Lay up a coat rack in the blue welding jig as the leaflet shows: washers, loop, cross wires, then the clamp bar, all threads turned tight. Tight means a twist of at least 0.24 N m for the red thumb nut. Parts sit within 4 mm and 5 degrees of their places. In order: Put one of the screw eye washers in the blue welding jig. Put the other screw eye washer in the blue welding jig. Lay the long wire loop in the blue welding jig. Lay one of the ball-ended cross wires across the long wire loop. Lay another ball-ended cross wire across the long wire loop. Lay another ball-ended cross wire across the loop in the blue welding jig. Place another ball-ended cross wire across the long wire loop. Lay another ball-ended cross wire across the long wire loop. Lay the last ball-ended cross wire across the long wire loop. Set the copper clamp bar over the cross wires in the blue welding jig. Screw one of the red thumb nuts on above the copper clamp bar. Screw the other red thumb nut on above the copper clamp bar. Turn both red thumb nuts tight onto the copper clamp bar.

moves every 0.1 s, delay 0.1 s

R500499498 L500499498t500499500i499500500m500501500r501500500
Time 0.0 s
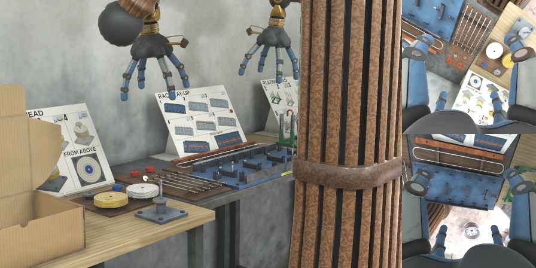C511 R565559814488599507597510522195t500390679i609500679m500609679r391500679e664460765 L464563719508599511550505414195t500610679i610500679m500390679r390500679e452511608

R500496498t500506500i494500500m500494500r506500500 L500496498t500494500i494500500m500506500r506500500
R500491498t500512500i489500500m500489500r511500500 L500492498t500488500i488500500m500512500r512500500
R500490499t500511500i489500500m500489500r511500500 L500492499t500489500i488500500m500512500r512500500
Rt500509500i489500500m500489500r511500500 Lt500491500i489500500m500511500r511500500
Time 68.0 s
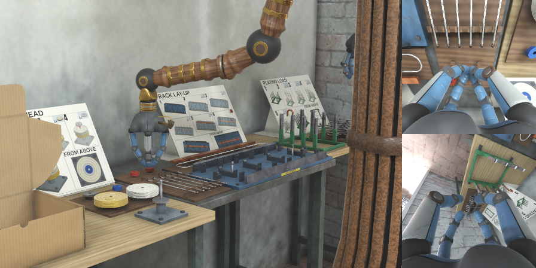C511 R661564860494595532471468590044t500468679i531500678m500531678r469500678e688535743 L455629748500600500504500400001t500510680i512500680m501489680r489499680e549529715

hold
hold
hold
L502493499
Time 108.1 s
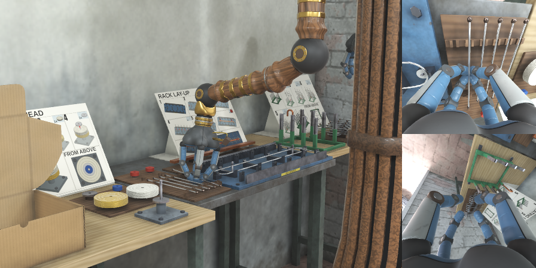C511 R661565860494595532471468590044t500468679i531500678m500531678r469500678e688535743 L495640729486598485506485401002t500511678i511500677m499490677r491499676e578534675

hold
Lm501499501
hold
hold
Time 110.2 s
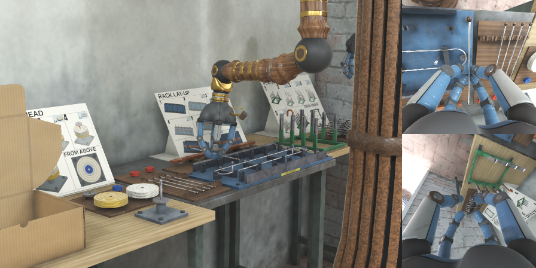C511 R661565860494595532471468590044t500468679i531500678m500531678r469500678e688535743 L512621747488599488505488401007t500513679i513500679m500487679r487499678e580533672

L536495539502500497500
L536496538502500498500
L536497538502500498500
L536497538503500498500
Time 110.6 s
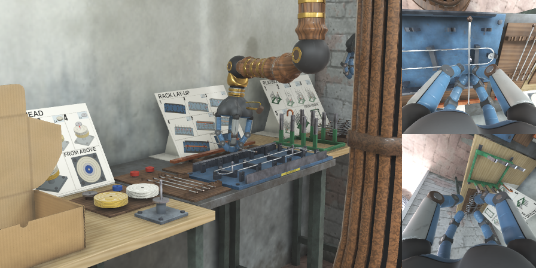C511 R661565860494595532471468590044t500468679i531500678m500531678r469500678e688535743 L529619764491599490505490401007t500513679i513500679m500487679r487499678e579534678

L537498538503500498500
L537500538502501497500
L536502538502501497500
L536503538502500498500
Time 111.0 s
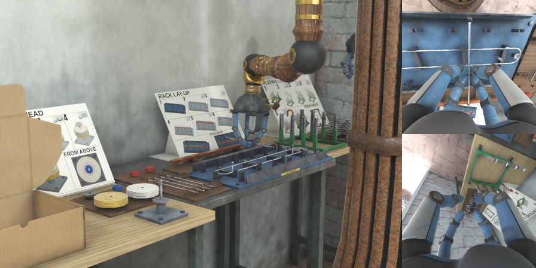C511 R661565860494595532471468590044t500468679i531500678m500531678r469500678e688535743 L545619781494600493505493400007t500513679i513500679m500487679r487499678e578535687

L536503538503500498500
L536503538503500498500
L536505538503500498500
L536506538503500497500
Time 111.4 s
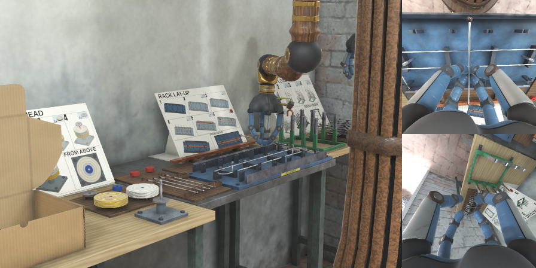C511 R661565860494595532471468590044t500468679i531500678m500531678r469500678e688535743 L561621798496600496505496400007t500513679i513500679m500487679r487499678e577535699

L535507537
L533508534502500498500
L529509529503500498500
L518511518
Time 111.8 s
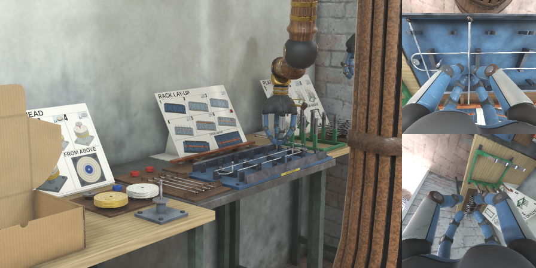C511 R661565860494595532471468590044t500468679i531500678m500531678r469500678e688535743 L577625815498600498505498400007t500513679i513500679m500487679r487499678e578533714

L507511507
L501507500
hold
hold
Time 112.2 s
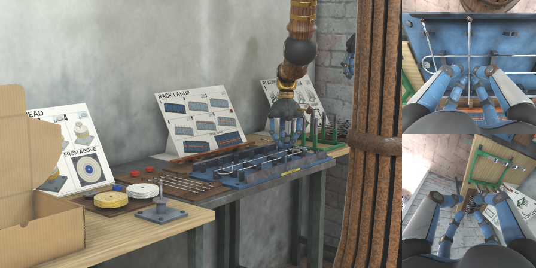C511 R661565860494595532471468590044t500468679i531500678m500531678r469500678e688535743 L583629820499600499505499400007t500513679i513500679m500487679r487499678e578532720

hold
hold
hold
L499499499
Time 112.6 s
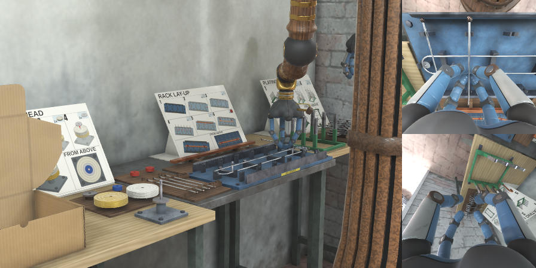C511 R661565860494595532471468590044t500468679i531500678m500531678r469500678e688535743 L582629820500600500505500400007t500513679i513500679m500487679r487499678e578532719

L498500499
hold
hold
hold
L500503499
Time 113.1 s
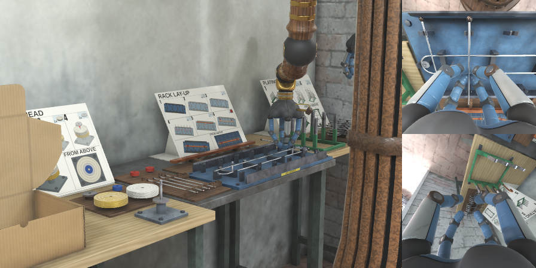C511 R661565860494595532471468590044t500468679i531500678m500531678r469500678e688535743 L582629820500600500505500400007t500513679i513500679m500487679r487499678e578532719

L501507499
L501509498
L501510498
L500509499
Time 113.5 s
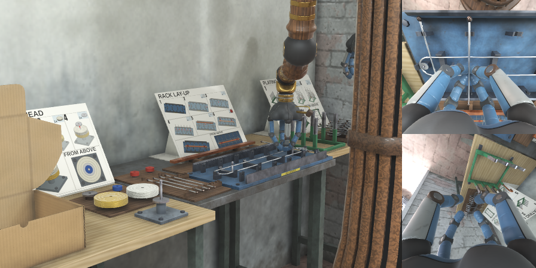C511 R661565860494595532471468590044t500468679i531500678m500531678r469500678e688535743 L582632820500600500505500400007t500513679i513500679m500487679r487499678e578532720

L500507498
hold
hold
hold
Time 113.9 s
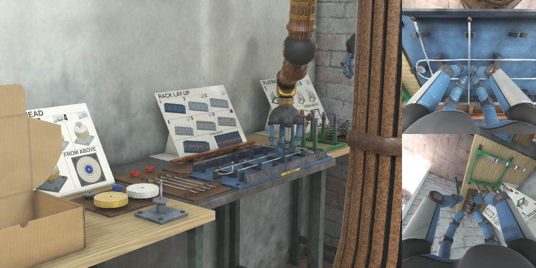C511 R661565860494595532471468590044t500468679i531500678m500531678r469500678e688535743 L583635820500600500505500400007t500513679i513500679m500487679r487499678e578532721

L499500499
Lt500505500i506500500m500494500r494501501
L500498499t500509500i509500500m500491500r491501501
L501497498t500508500i508500500r492500500
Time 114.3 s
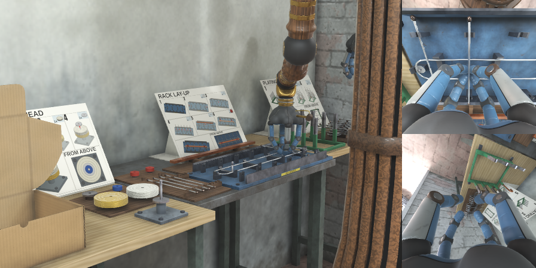C511 R661565860494595532471468590044t500468679i531500678m500531678r469500678e688535743 L582636820500600500505500400011t500515679i515500679m500485678r485500679e578532721

L500497499m500493501r493499500
L500498499m500494501
L500498499r496499501
L500494498
